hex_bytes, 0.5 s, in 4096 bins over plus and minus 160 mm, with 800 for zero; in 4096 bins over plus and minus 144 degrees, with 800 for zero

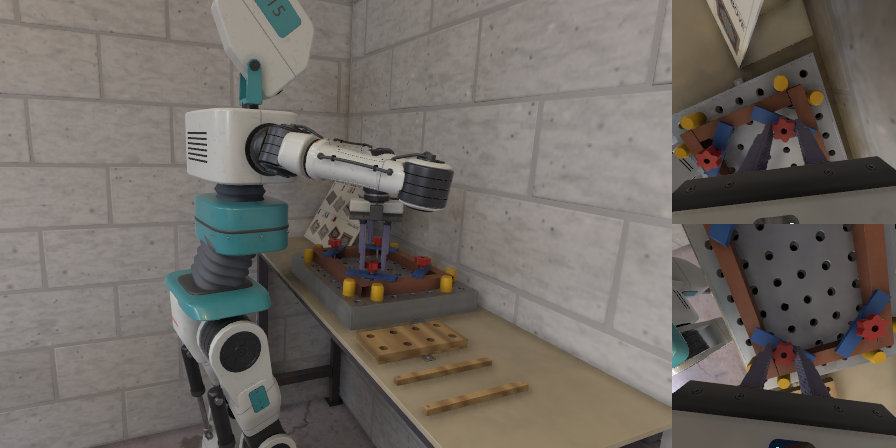R 103 308 1043, -1 100 0, 100 1 -6, 41. L 146 309 1332, 0 100 0, 99 0 15, 41. Base. Camera 424, 1 19 98, 100 -3 0

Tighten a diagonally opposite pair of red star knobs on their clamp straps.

7FB8028038007FD8E3C187FF8008007FC7FE8C8C14800800800
